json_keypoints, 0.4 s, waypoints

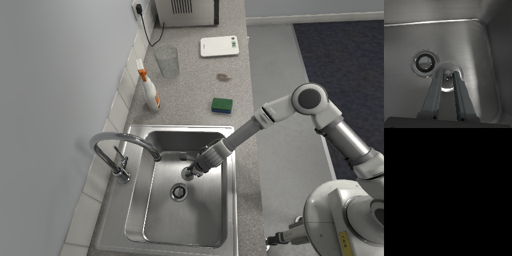R 621 -183 850, 46 -9 -88, -19 -98 0, 19. Camera 489 166 1757, 12 -53 -84, -99 -8 -10
{"arm": {"points": [565.2, -171.9, 956.0, 624.4, -163.9, 850.1, 617.0, -202.3, 850.3]}}

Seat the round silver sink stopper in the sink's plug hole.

{"arm": {"points": [590.7, -139.3, 925.4, 648.3, -140.6, 819.6, 644.4, -160.7, 819.7]}}
